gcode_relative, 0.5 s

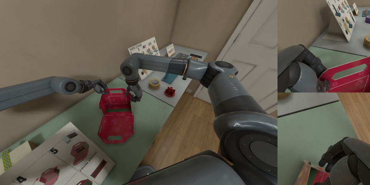R 508 -78 131, 23 49 -84, -37 -75 -54, 32, tips 16 21 123, 26 71 125, 6 69 124, -13 40 67. L 574 60 145, -11 -50 -86, -97 24 -1, 0, tips 17 -41 122, 24 -54 124, 6 -54 123, -14 -42 56. Base. Head -16 46. Camera 128 -23 564, 67 -19 -72, -28 -96 0

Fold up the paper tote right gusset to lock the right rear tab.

T1 G91 G1 X1.6 Y6.3 Z0.2 A-0.2 B0.2 C0.0 S34.5
T1 M100 (index) -0.1 1.0 -0.2
T1 M100 (middle) 0.0 1.6 0.5
T2 M100 (middle) 0.0 -1.1 0.9
